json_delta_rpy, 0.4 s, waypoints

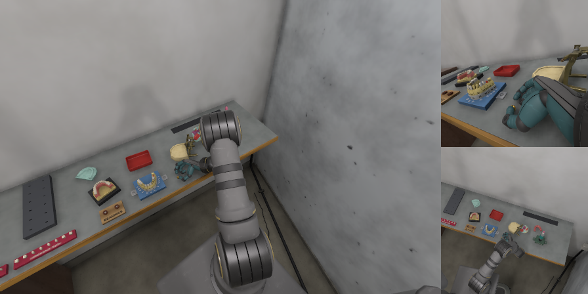R 466 -42 11, 5 86 -51, 100 -6 0, 9, tips 15 24 91, 15 54 92, 5 37 63. Base. Head -39 48. Camera 1 108 687, 52 -43 -74, -63 -78 0

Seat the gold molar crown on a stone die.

{"arm": {"position": {"x": 0.3, "y": -3.4, "z": 13.5}, "rotation": {"roll": -27.3, "pitch": 1.8, "yaw": 0.1}, "thumb": {"thumb_x": 0.1, "thumb_y": 0.1, "thumb_z": 0.0}, "index": {"index_x": -0.1, "index_y": 0.6, "index_z": -0.1}, "middle": {"middle_x": 0.0, "middle_y": 0.0, "middle_z": -0.7}}, "base": {"forward": 0.0, "left": -0.1, "turn_left": 0.0}}
